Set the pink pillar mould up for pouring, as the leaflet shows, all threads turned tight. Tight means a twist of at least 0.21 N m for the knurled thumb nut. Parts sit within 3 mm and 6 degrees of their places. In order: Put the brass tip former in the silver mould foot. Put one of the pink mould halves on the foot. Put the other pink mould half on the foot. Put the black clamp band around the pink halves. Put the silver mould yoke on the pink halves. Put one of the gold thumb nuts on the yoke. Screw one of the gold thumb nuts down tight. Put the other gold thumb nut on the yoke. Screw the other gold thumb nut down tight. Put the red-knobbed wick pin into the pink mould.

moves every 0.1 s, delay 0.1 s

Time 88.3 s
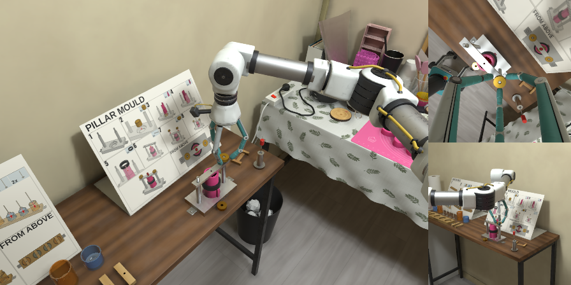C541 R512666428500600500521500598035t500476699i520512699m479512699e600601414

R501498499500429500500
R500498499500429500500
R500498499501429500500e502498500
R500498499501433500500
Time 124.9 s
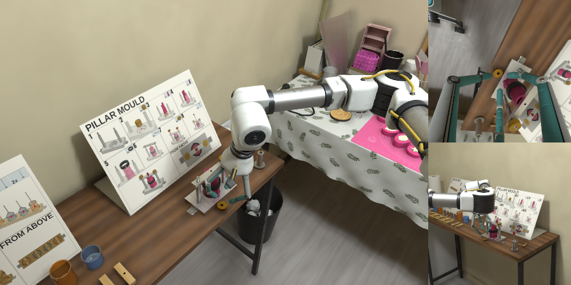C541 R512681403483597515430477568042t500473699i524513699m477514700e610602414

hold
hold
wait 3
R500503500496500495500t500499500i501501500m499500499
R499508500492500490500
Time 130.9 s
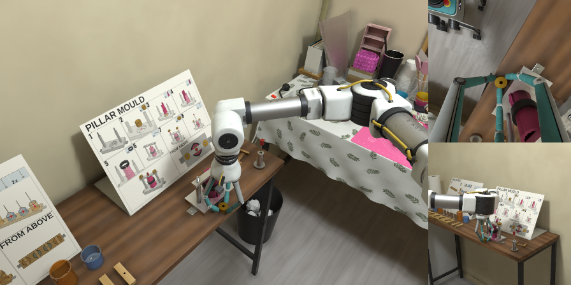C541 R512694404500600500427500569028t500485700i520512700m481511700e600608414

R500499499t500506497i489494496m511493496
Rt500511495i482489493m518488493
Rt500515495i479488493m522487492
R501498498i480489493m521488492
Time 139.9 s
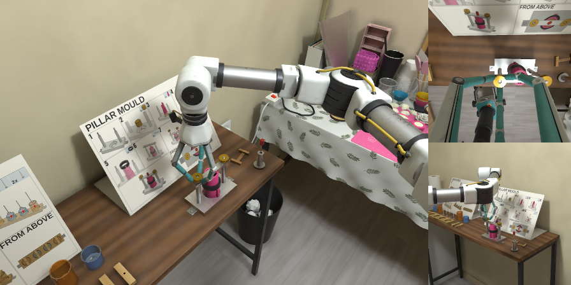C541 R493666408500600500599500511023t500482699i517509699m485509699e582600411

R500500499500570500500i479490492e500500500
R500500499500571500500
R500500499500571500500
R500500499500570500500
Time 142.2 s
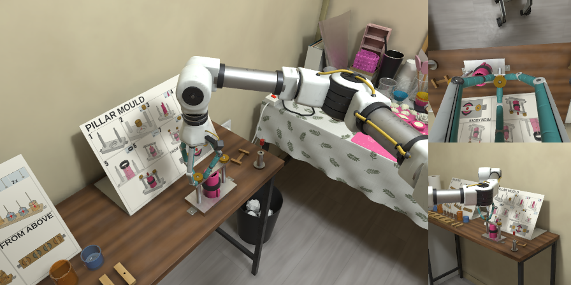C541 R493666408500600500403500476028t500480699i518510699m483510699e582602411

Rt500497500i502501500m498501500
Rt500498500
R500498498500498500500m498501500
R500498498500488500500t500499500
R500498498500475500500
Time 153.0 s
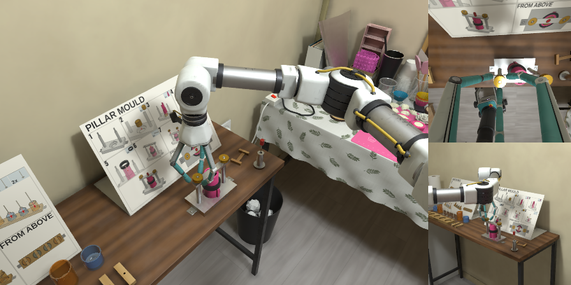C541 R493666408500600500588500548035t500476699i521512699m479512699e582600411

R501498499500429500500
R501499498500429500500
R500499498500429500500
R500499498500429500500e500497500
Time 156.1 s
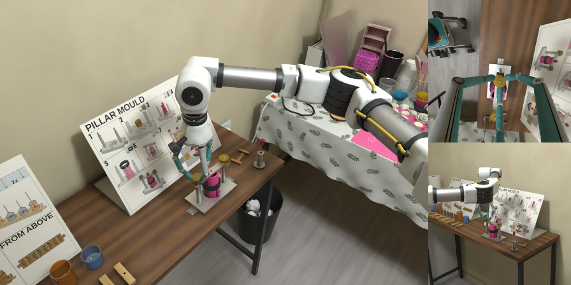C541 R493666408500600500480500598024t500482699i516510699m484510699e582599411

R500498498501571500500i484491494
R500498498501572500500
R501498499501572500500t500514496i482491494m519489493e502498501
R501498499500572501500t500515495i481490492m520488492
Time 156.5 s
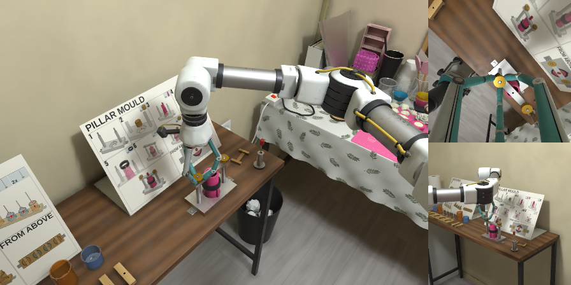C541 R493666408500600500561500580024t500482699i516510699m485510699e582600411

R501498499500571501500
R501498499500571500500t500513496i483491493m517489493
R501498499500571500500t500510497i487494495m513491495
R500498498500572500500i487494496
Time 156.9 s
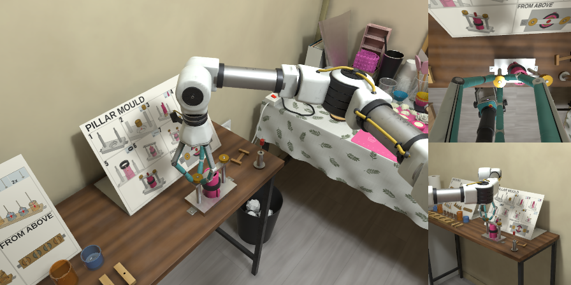C541 R493666408500600500600500508024t500482699i516510699m484510699e582600411

R501498498500572500500t500511497i486493495m514491495
R501498498500572500500i485493495
R501498499500571500500t500510497i486494495m513491495
R501498498500571500500t500512496i484493494m515490494
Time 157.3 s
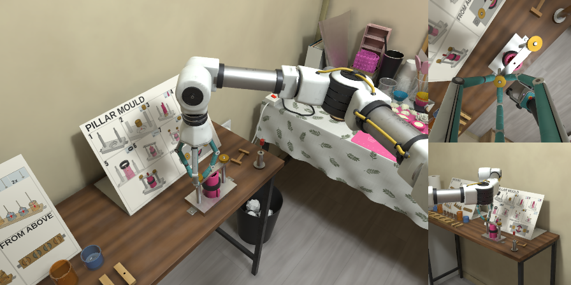C541 R493666408500600500571500430024t500482699i516510699m484510699e582600411

R501498498500571500500t500513496i482491494m517489493
R501498498500572500500t500511497i486493495m515491495e500498500
R500498498500572500500t500512496i485493495m516491494
R500498498500571500500t500514496i483492494m518490493
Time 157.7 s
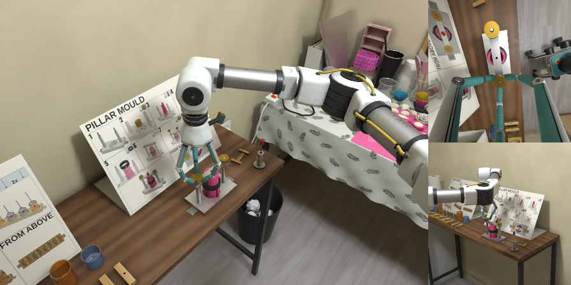C541 R493666408500600500494500400024t500482699i516510699m484509699e582600411

R500498498500571500500t500515495i481490493m520488492
R501498498500571500500t500513496i483492494m517489493
R501498498500572500500t500510497i487494496m513492495
R501498498500568500500t500512497i485493495m515491495
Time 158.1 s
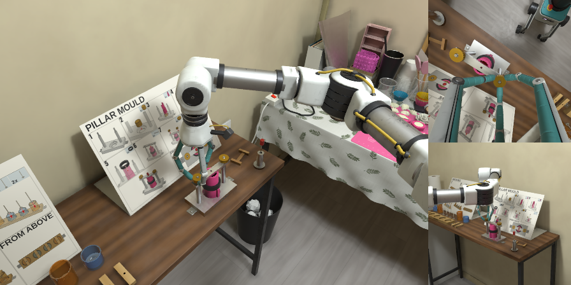C541 R493666408500600500422500438024t500482699i516510699m484510699e582601411

R500498498500548500500t500511497i486493495
R500498498500525500500
hold
hold
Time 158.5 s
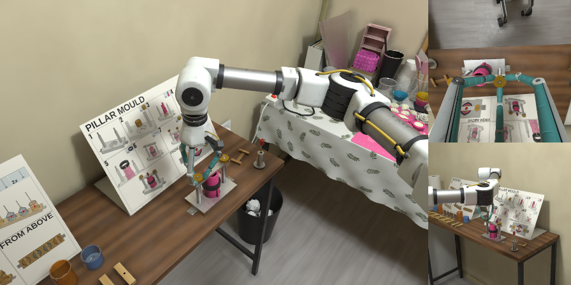C541 R493666408500600500403500476024t500482699i516510699m484510699e582602411

hold
Rt500508498i489495497m511493496
Rt500503499i496498499m504498499
Rt500499500i501500500m499500500
Rt500499500i501501500m499501500
Rt500499500i502501500m499501500
Rt500498500i502501500m498501500
Rt500498500i502501500m498501500
R501499499
Rt500499500m499501500
Rt500499500i501500500m499501500
R501499499500498500500t500499500
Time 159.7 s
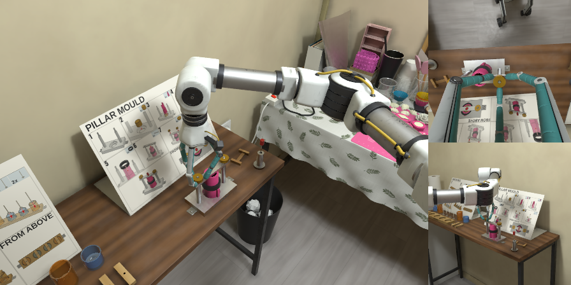C541 R493666408500600500403500476033t500477699i520512699m480512700e582602411

R500498499500489500500t500499500m499500500
R500498499500475500500
R500498498500457500500
R501499498500442500500
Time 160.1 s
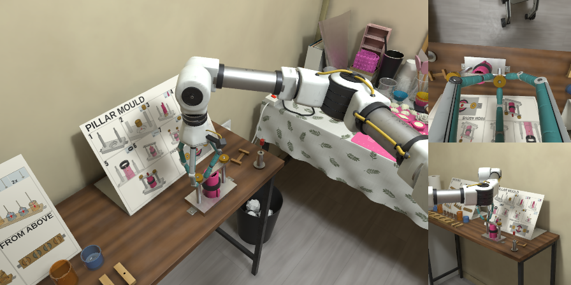C541 R493666408500600500412500452035t500476699i520511699m479512700e582601411

R501499498500433500500
R501499499500430500500e500498500
R500498499500429500500i501501500
R500498499500429500500
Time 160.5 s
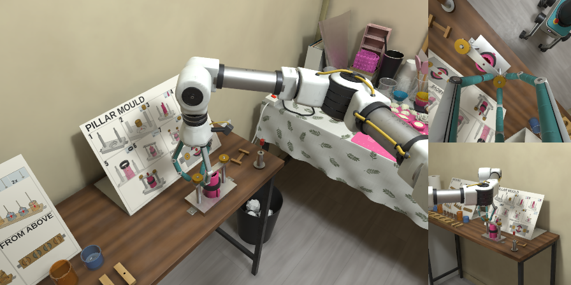C541 R493666408500600500474500404035t500476699i520512699m479512700e582601411

R501499498501429500500
R501499498501429500500
R501499498500428500500
R500498499500428500500
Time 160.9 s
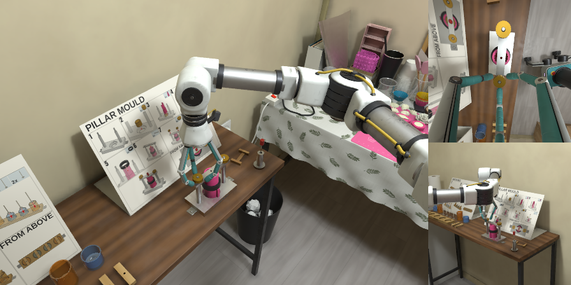C541 R493666408500600500555500416035t500476699i521512699m479512700e582601411

R500498499500428500500e502496501
R500498499500429500500
R501498499500429500500
R501498498500429500500
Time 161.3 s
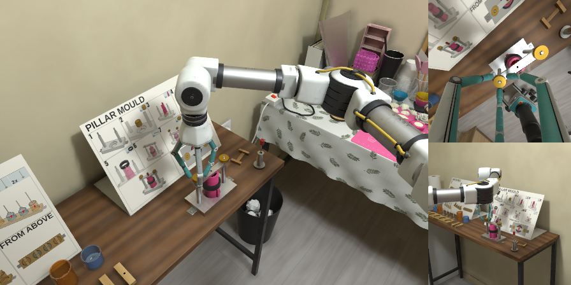C541 R493666408500600500599500486036t500476699i521512699m479512700e582600411

R501499498500429500500
R501499498500429500500
R500499499500429500500
R500499499500428500500
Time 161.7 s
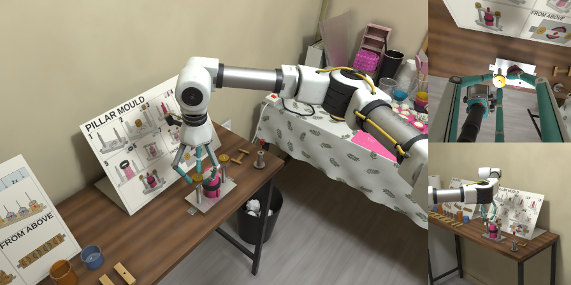C541 R493666408500600500576500565036t500476699i521512699m479512700e582600411

R500498499500428500500
R501498498500428500500e501498500
R501498498500429500500
R501499498500429500500
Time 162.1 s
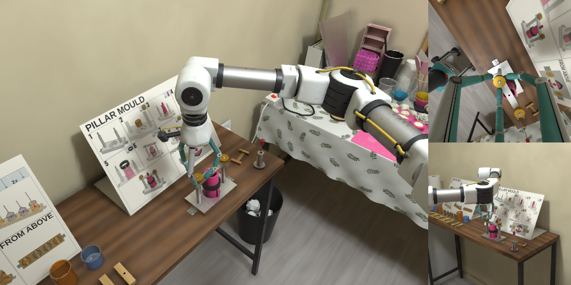C541 R493666408500600500501500600036t500476699i521512699m479512700e582599411

R500499499500429500500
R500499499500429500500
R500498499500429500500
R501498498500433500500
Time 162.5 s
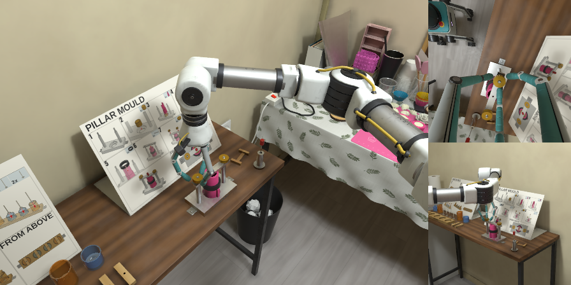C541 R493666408500600500426500567036t500476699i521512699m479512700e582599411

R501498498500452500500
hold
R500499498500492500500
hold
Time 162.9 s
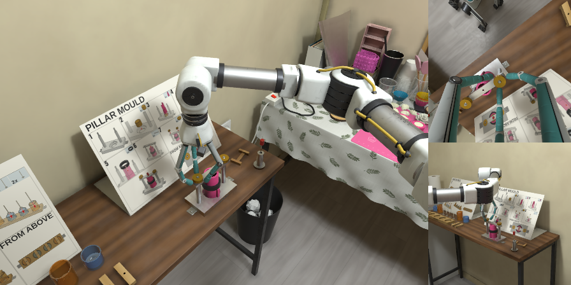C541 R493666408500600500405500531036t500476699i521512699m479512700e582599411

hold
Rt500503500i498499500m503498500
Rt500505500i496498500m505497500
hold
Rt500505500i496498500m505497500
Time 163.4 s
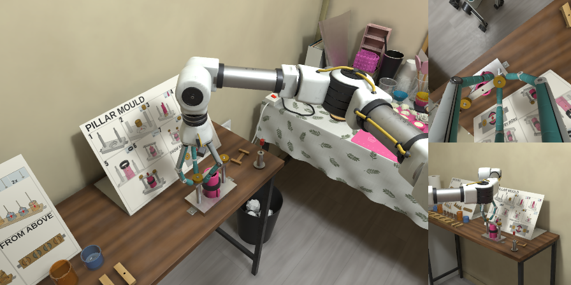C541 R493666408500600500405500531029t500480700i519511699m482510700e582599411

Rt500499500i496497500m501500499
Rt500499500i496497500
Rt500505498i495497498m507496497
Rt500511497i490494496m514492496
R501499499500502500500t500513496i486492494m517490494
R501498499500511500500m516491495
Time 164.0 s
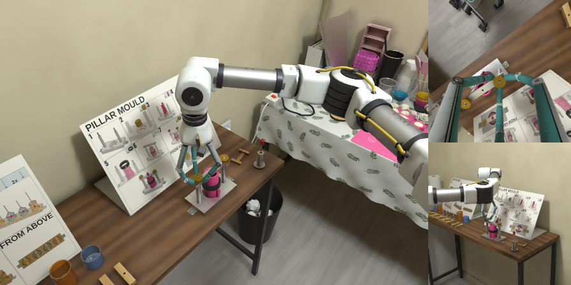C541 R493666408500600500405500531025t500481699i516509699m484510699e582599411

R501498499500525500500e499499500
R501498499500543500500m515490495
R501498498500558500500i485493495m514490495
R500498498500567500500
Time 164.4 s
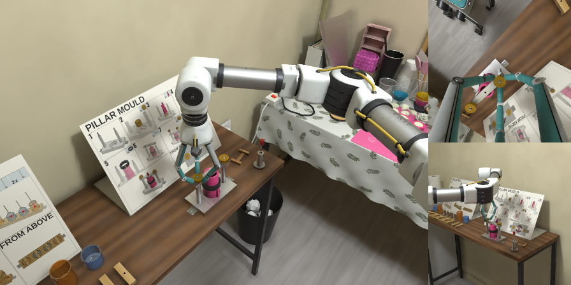C541 R493666408500600500420500561024t500481699i516509699m485510699e582599411

R500498498500570500500
R500498498500571500500e500499500
R501498498500571500500
R501498499500572500500t500512497i484493494m515489494
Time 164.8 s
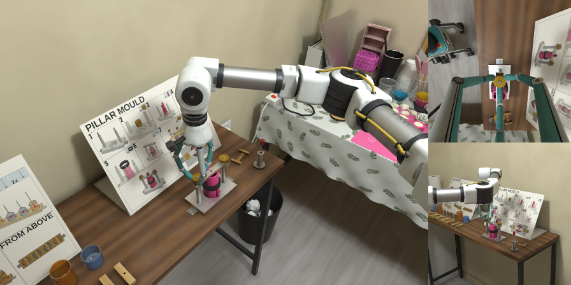C541 R493666408500600500491500600024t500481699i516509699m484510699e582599411

R501498499500572500500t500511497i485493495
R501498499500572500500
R501498498501571500500t500513496i483492494m517489493
R501499498501571500500t500512496i484493494m516489494
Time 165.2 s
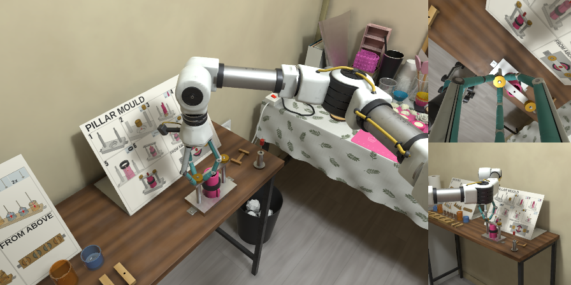C541 R493666408500600500569500573024t500481699i516509699m484510699e582600411

R500498498500571500500
R500498498500572500500t500511497i485493495m514490495
R500498499500572500500e500500500
R501498498500572500500i484493495m516489494
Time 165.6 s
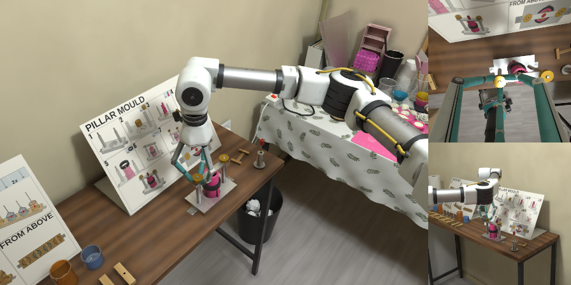C541 R493666408500600500600500497024t500482699i516509699m484510699e582600411

R501498498500571500500t500513496i482492493m518488493
R501498498500571500500t500512497i484493495m516489494
R500498498500571500500t500511497i485494495m515490494
R500498498500571500500t500512497i484493495m516489494
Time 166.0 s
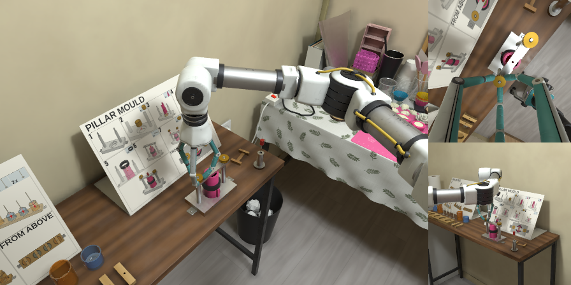C541 R493666408500600500564500423024t500481699i516509699m485510699e582601411

R500499498500572500500
R500499498500572500500t501511497i485494495m515490494e500500500
R500499498500572500500t501512496i483492494m517489493
R501498499500571500500t501514495i481491493m519488492
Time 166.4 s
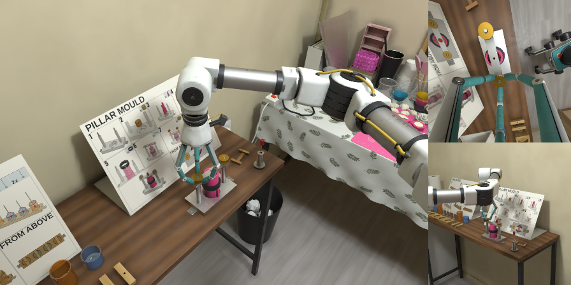C541 R493667408500600500484500401024t500481699i516509699m485510699e582601411

R501498499500571500500t501516495i479490492m521487491
R501498499500571500500t501513496i482492493m518488493
R500498498500568500500t501511497i484493494m515489494
R500498498500548500500t501511497
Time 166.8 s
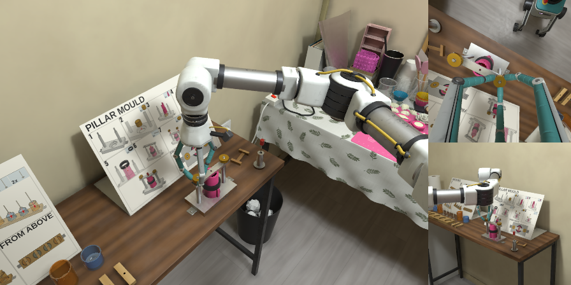C541 R493667408500600500416500446024t500482699i516509699m485510699e582602411

R500498498500525500500t501510497i485494495
R501498499500508500500t501511497
Rt501511497m515490494
hold
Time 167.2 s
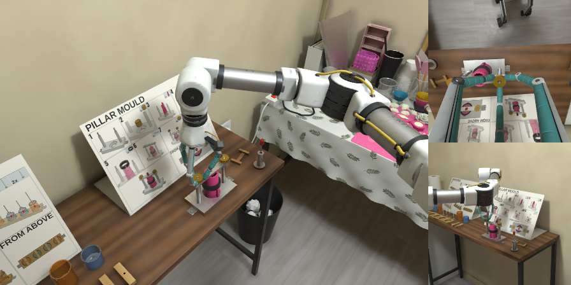C541 R493667408500600500403500476024t500481699i516509699m484510699e582602411

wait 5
Rt500505499i492497498m508495498
Rt500499500i499500500m500500501
Ri501500500m499500500
Rt500498500i501501500m499500500
Rt500498500i501501500m499501499
Rt500497500i502501500m498501500
hold
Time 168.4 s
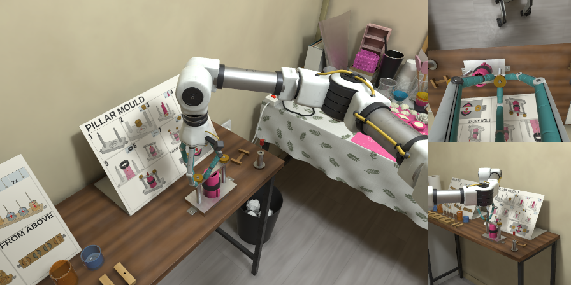C541 R493666408500600500403500476032t500477699i519511700m481512700e582602411

Rm498501500
Ri501501500m498500500
Rt500499500
R500498498500494500500
R500498498500482500500i501500500
R501498499500464500500
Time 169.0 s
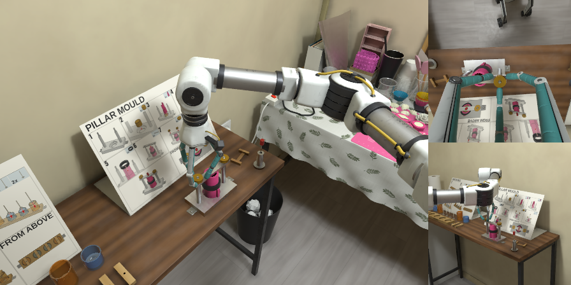C541 R493666408500600500405500469035t500476699i520512700m480512700e582602411

R501499499500447500500
R501499499500435500500e500498500
R500499498500429500500
R500498498501426500500
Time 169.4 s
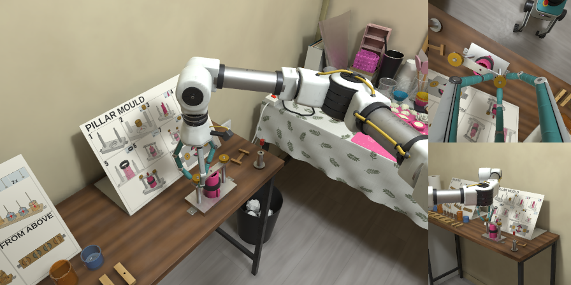C541 R493666408500600500447500415035t500476699i521512700m480512700e582601411

R501498498501426500500
R501498499500426500500
R501499499500426500500
R500499499500426500500e502496501
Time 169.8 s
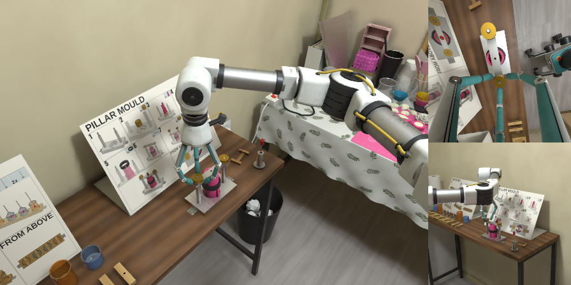C541 R493666408500600500531500405035t500476699i521512700m480512700e582601411

R500499498500426500500
R501498498500426500500
R501498498500426500500
R501499498500426500500
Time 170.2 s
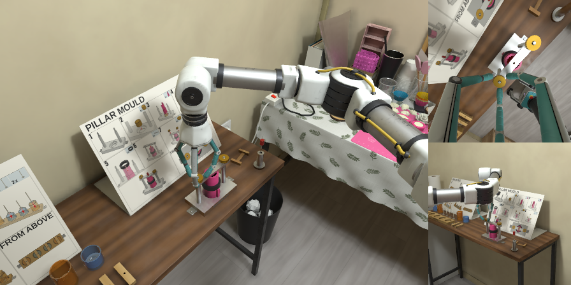C541 R493666408500600500593500464035t500476699i521512700m480512700e582600411

R501499499500426500500
R500499499500426500500
R500498499500426500500
R500498498500426500500
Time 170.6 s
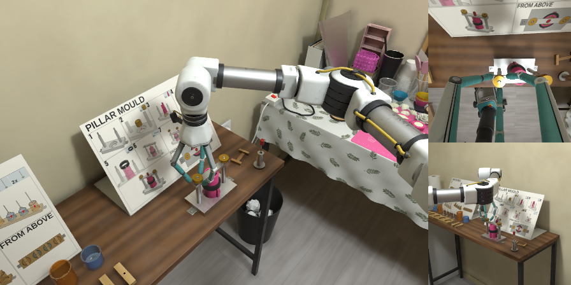C541 R493666408500600500587500549035t500476699i521512700m480512700e582600411

R501498498500426500500
R501499498500439500500
R501499499500463500500e501498500
hold
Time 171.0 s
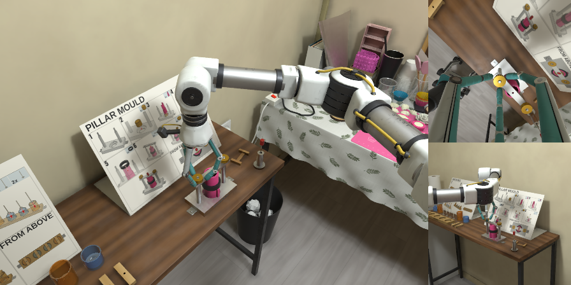C541 R493666408500600500532500595035t500476699i521512700m480512700e582600411

hold
hold
R500499498500500501500
hold
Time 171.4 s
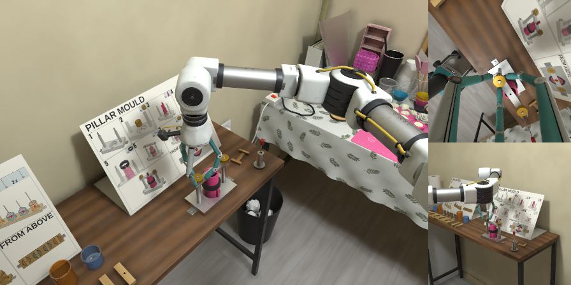C541 R493666408500600500529500596035t500476699i521512700m480512700e582599411

hold
R501498499
Rt500505500i495497500m505497500
hold
Rt500505500i495497500m505497500
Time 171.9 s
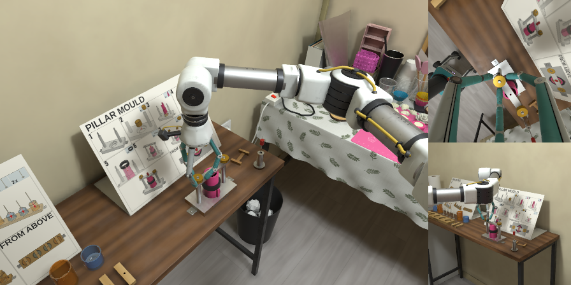C541 R493666408500600500529500596030t500479699i519511700m482510700e583599411

Rt500499500i499499500m505497500
Rt500506498i492495497m508496497
Rt500512496i484491494m515491494
Rm514492494
hold
R500498498500506500500
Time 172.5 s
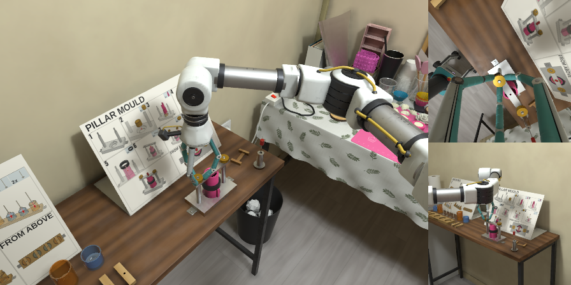C541 R493666408500600500529500596024t500481699i517509700m485509700e583599411

R500498498500517500500
R500498498500534500500m513491495
R500498498500551500500
R500498499500563500500
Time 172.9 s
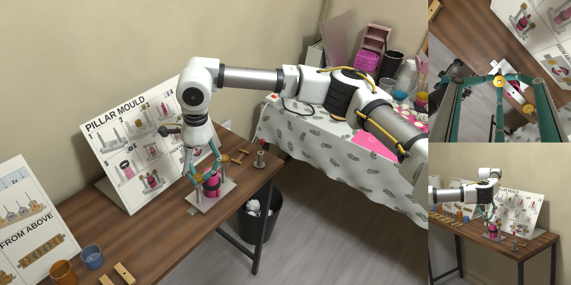C541 R493666408500600500559500581024t500481699i517509700m485509700e582600411

R500498499500569500500
R500498499500571500500
R500498499500571500500e499500500
R500498499500571500500t500511497i485491494m515490494
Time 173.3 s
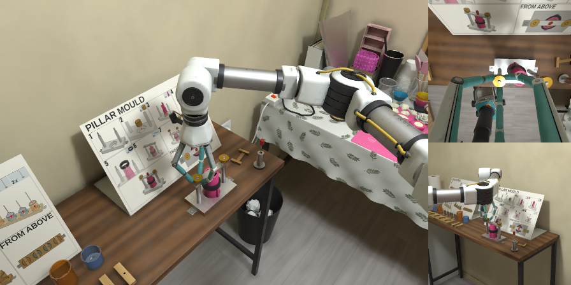C541 R493667408500600500599500512024t500481699i516509700m485509700e582600411

R500498499501571500500t500513496i483490493m517489493
R501498499501571500500t500514496i481489493m519488492
R501498499500571500500t500515495i480488492m520487491
R501498499500571500500
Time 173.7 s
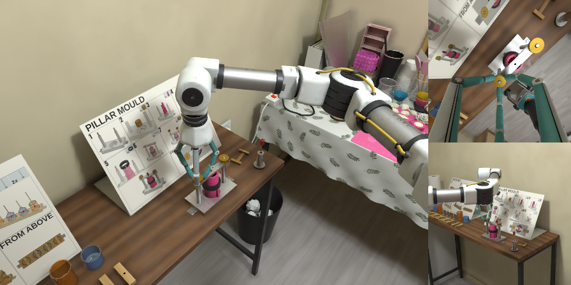C541 R493667408500600500575500434024t500481699i516509699m485509700e582600411

R501498499500571500500
R501498499500563500500e500499500
R501498499500548500500
R501498499500535500500
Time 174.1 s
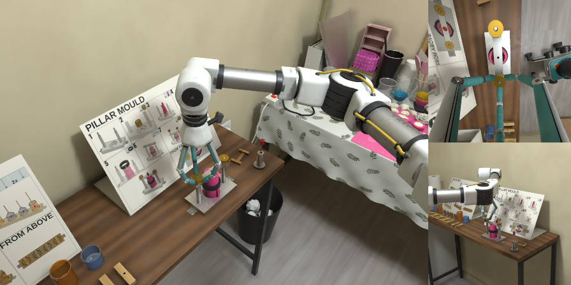C541 R493667408500600500509500400024t500481699i516509699m485509699e582600411

R501498499500527500500
R501498499500525500500
R501498499500524500500
R502498499500524500500
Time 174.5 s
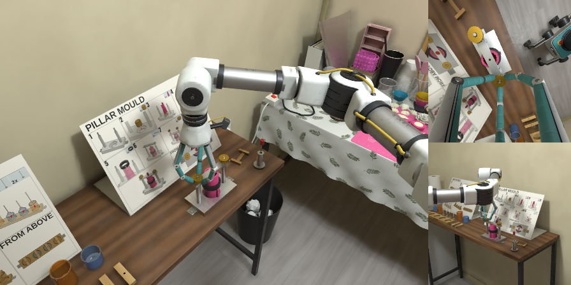C541 R493667408500600500478500402024t500481699i517508699m486510699e582601411

R502498499500524500500i478490492m518485492
R502498499500524500500
R502498499501524500500
R502498499501524500500t500514496i477492492m517483492
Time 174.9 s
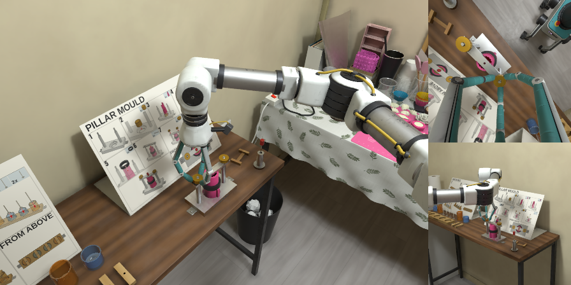C541 R493667408500600500452500412024t500481699i518507699m486511699e582601411

R501498498500524500500
R501498499500524500500i476494492m516480491
R501498499500524500500m515478491
R501498499500524500500
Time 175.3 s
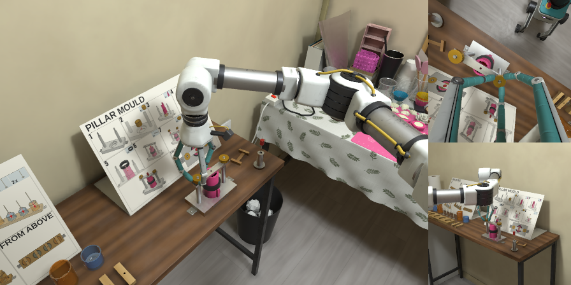C541 R493667408500600500429500429024t500482698i517506699m487512699e582601411

R501498499500524500500i475497492m515478491
R501498499500524500500
R501498498500525500500i474499492m515477491
R501498498500525500500
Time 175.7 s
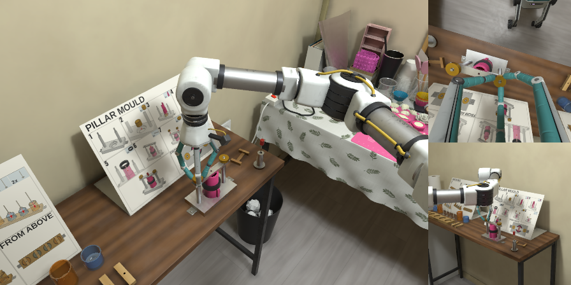C541 R493667408500600500412500452023t500482698i518506699m486512699e582602411

R501498498500525500500i473500492m514476491
R501498498500520500500
Ri473502492m514475491
hold
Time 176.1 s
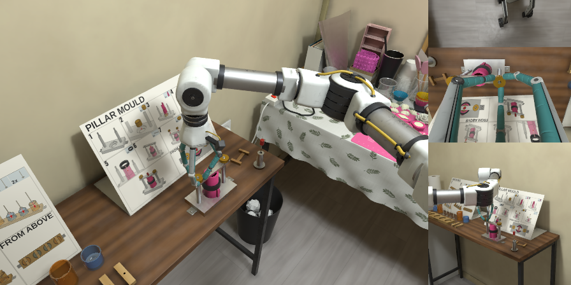C541 R493667408500600500403500474023t500482699i516505699m485513700e582602411

R500499500500502500500
hold
hold
Rt500507498i489499497m509489496
Rt500501500i500499500m500500501
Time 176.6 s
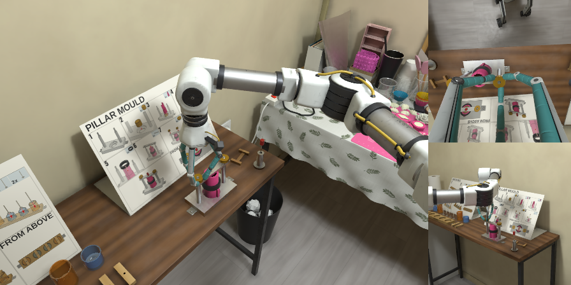C541 R493667408500600500403500475024t500482699i516505699m486513700e582602411

Rt500499500i501501500m499500500
R501498500t500498500i500502500m497500500
Rt500498500i500502500
Rt500497500i501502500m497500500
